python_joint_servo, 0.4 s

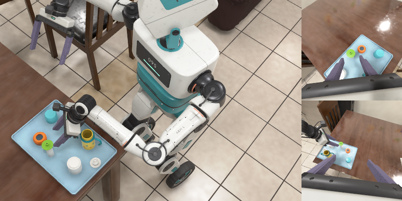R joints 78 72 -34 123 -85 98 27, 436 -293 377, 54 22 -81, 38 -93 0, 128. L joints 72 8 -69 87 -130 84 41, 563 -73 165, 44 -25 -86, -49 -87 0, 62. Torso joints 343. Base. Camera 771 626 1571, -38 -37 -85, -78 63 7
right.servo_j([1.368, 1.258, -0.595, 2.139, -1.489, 1.706, 0.472])
right.gripper.move(0.128)
left.servo_j([1.256, 0.132, -1.202, 1.513, -2.271, 1.461, 0.723])
left.gripper.move(0.062)
torso.move(0.343)
base.move(0.000, 0.000, 0.000)

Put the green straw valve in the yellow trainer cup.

right.servo_j([1.367, 1.259, -0.594, 2.138, -1.487, 1.704, 0.471])
left.servo_j([1.292, 0.071, -1.193, 1.337, -2.252, 1.383, 0.612])
